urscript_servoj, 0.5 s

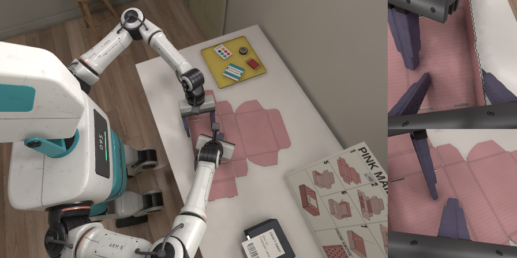R joints 115 22 -127 98 -77 25 11, 541 22 19, 34 51 -79, 85 -52 3, 0. L joints 103 36 -104 100 -70 64 -33, 465 64 17, 2 -35 -94, -100 2 -2, 94. Torso joints 216. Base. Camera 401 -265 863, 4 38 -93, 98 -20 -4
servoj([2.0127, 0.3764, -2.2110, 1.7126, -1.3414, 0.4445, 0.1977]) # right
rq_move(255) # right
servoj([1.8019, 0.6305, -1.8233, 1.7439, -1.2300, 1.1083, -0.5692]) # left
rq_move(68) # left
set_torso([0.216])
set_base([0.000, 0.000, 0.0000])

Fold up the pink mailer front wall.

servoj([2.1333, 0.4241, -2.2161, 1.6966, -1.2199, 0.6648, 0.3350]) # right
servoj([1.7768, 0.6155, -1.8343, 1.7141, -1.2251, 1.1105, -0.5845]) # left
rq_move(67) # left
set_torso([0.215])
set_base([0.000, 0.000, -0.0005])
